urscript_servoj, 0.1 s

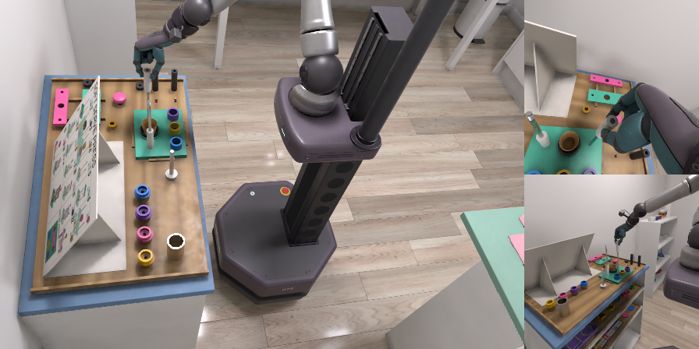R joints 83 48 79 117 -84 30 69, 522 -118 210, 11 25 -96, 94 -34 1, 6, tips 15 31 124, 16 60 125, 7 45 63, -10 43 56, -22 42 50. Torso joints 727. Base. Camera 546 880 1116, -25 -55 -79, -97 19 17
servoj([1.4427, 0.8448, 1.3742, 2.0394, -1.4712, 0.5150, 1.1956])
rq_move(239)
set_thumb([0.015, 0.031, 0.124])
set_index([0.016, 0.060, 0.125])
set_middle([0.007, 0.045, 0.063])
set_ring([-0.010, 0.043, 0.056])
set_little([-0.022, 0.042, 0.050])
set_torso([0.727])
set_base([0.000, 0.000, 0.0000])

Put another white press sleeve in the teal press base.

servoj([1.4410, 0.9382, 1.2844, 2.0553, -1.6125, 0.4005, 1.2938])
rq_move(255)
set_thumb([0.016, 0.041, 0.121])
set_index([0.018, 0.050, 0.122])
